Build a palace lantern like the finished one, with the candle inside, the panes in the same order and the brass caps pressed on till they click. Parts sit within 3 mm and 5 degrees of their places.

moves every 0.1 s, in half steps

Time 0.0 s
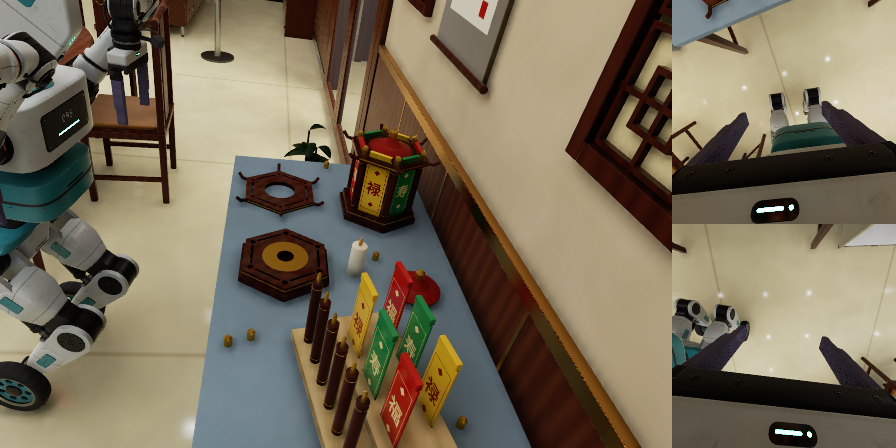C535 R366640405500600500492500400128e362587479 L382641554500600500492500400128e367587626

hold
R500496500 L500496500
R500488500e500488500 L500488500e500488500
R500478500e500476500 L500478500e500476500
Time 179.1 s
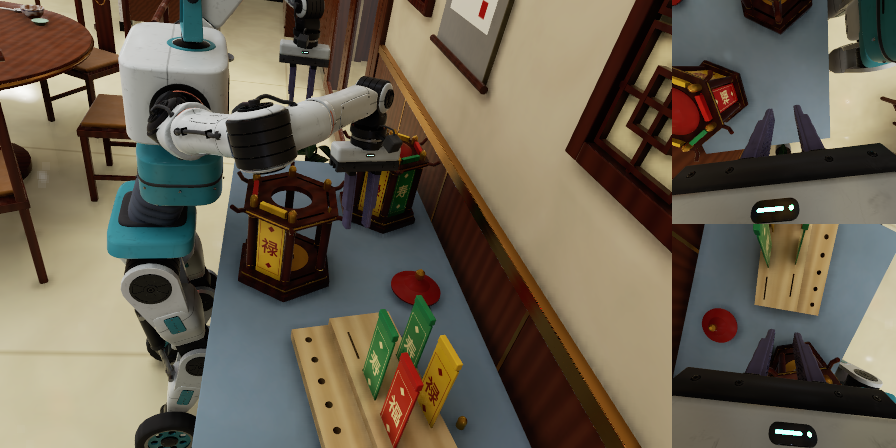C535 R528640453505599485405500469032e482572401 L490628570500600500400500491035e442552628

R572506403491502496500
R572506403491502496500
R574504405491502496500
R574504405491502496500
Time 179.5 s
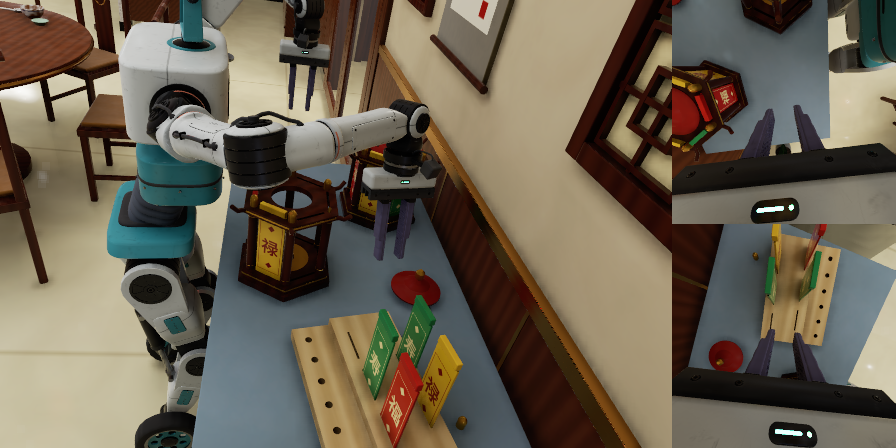C535 R546642429506598479404500471032e481577398 L490628570500600500400500491035e442552628

R572504406491500496500
R568504411491500496500e516520504
R562506421e519516508
R545516443
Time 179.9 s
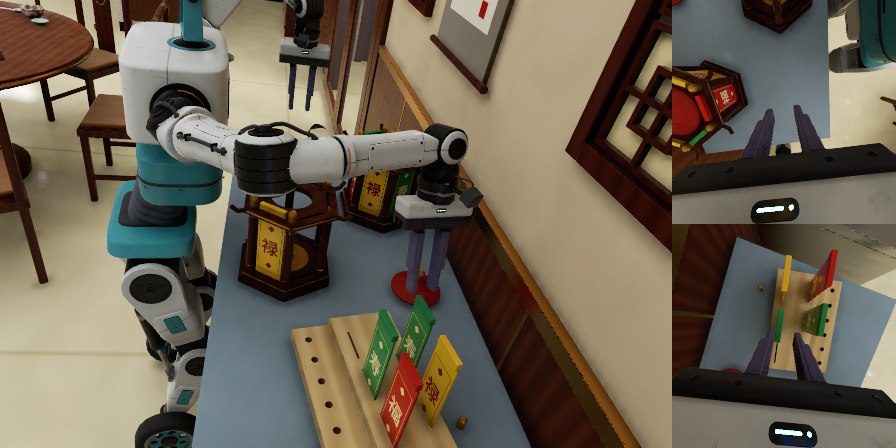C535 R559644411507597475404499472032e485580399 L490628570500600500400500491035e442551628

R527524467496500498500
R513516487
R506504499
hold
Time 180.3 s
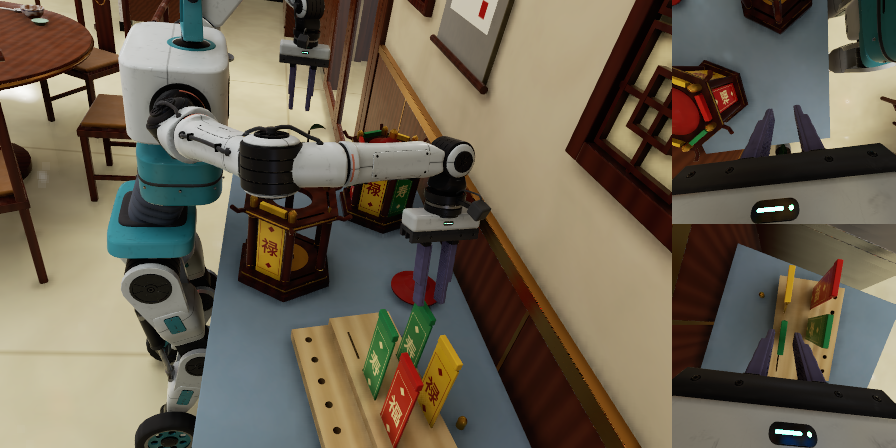C535 R561647408507596473404499472032e486581400 L490628570500600500400500491035e442551628

hold
R503516501501500497500
R503532501
R502534499500498500500e502518496
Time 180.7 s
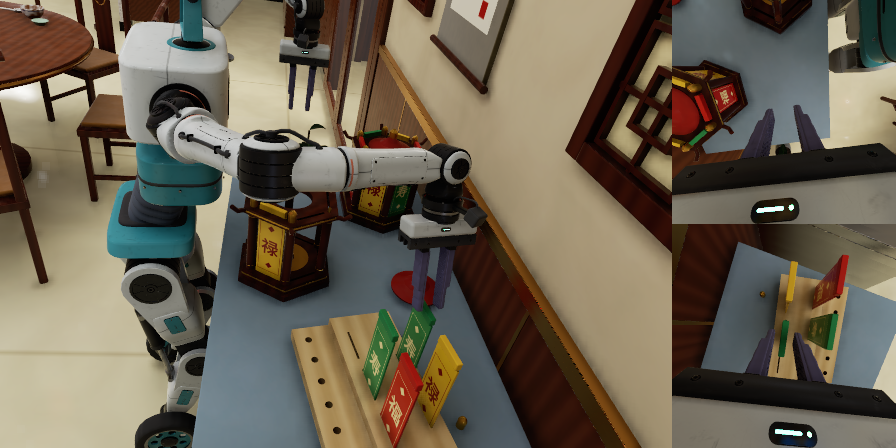C535 R562651408508596474404500471032e486582400 L490628570500600500400500491035e442551628

R502526499e502520496
R500514500
R500504500
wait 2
R500500500500500500468
hold
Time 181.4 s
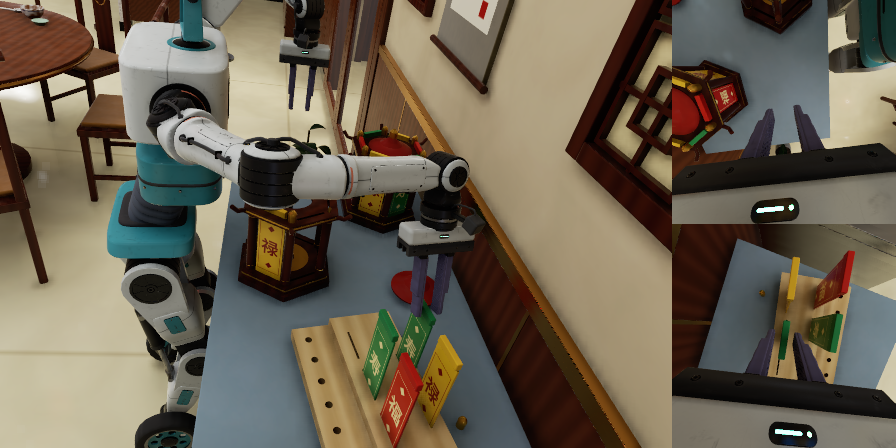C535 R562654408508596474404500471032e486585399 L490628570500600500400500491035e442551628

hold
hold
hold
hold
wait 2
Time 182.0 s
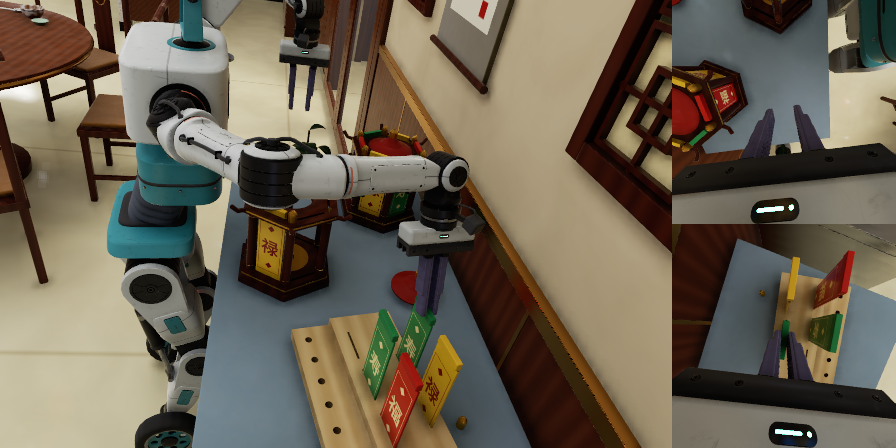C535 R562654408508596474404500471011e486585399 L490628570500600500400500491035e442551628

R500484500
R500454500
R501428502
R501412502
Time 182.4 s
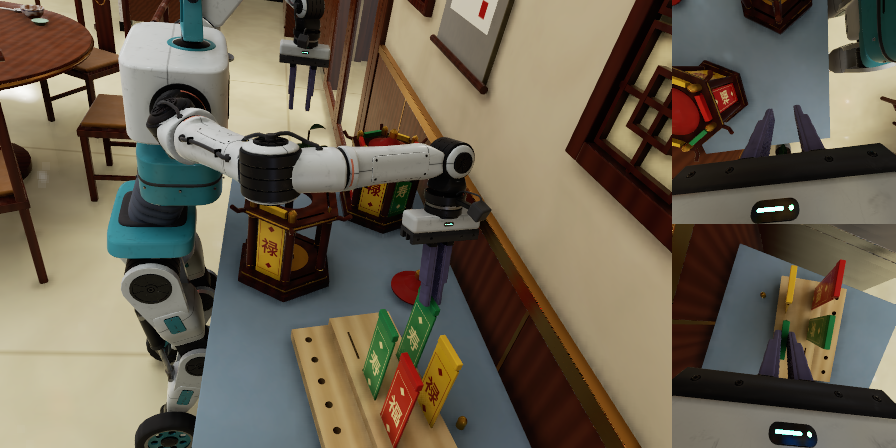C535 R562647408508596474404500471011e486583400 L490628570500600500400500491035e442551628

R496408505
R488414512500502500500
R475426532500508500500
R455438557500514500500
